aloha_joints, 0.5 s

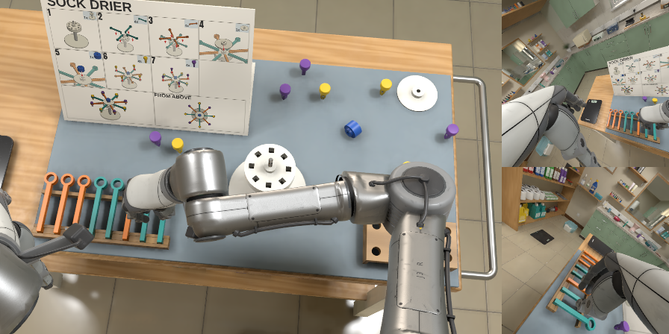R joints 35 58 -47 119 56 -58 16, 594 -210 134, -1 0 -100, 70 71 -1, 17, tips 16 34 134, 25 67 136, 6 68 135, -11 68 131. L joints 107 38 -65 96 -104 96 -101, 560 -51 482, 0 0 -100, -100 0 0, 104, tips 9 10 133, 25 -112 135, 6 -113 135, -11 -113 131. Torso joints 850. Base. Camera 258 -165 1165, 27 -23 -94, -64 -77 1
[1.867, 0.655, -1.128, 1.669, -1.817, 1.672, -1.757, 1.00, 0.009, 0.010, 0.133, 0.025, -0.112, 0.135, 0.006, -0.113, 0.135, -0.011, -0.113, 0.131, 0.619, 1.015, -0.818, 2.077, 0.972, -1.005, 0.281, 0.16, 0.016, 0.034, 0.134, 0.025, 0.067, 0.136, 0.006, 0.068, 0.135, -0.011, 0.068, 0.131, 0.850, 0.000, 0.000, 0.000]

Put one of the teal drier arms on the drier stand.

[1.867, 0.655, -1.128, 1.669, -1.817, 1.672, -1.758, 1.00, 0.009, 0.010, 0.133, 0.025, -0.112, 0.135, 0.006, -0.113, 0.135, -0.011, -0.113, 0.131, 0.547, 0.958, -0.857, 1.997, 0.879, -0.926, 0.243, 0.16, 0.016, 0.034, 0.134, 0.025, 0.067, 0.136, 0.007, 0.068, 0.135, -0.011, 0.068, 0.131, 0.850, 0.000, 0.000, 0.000]
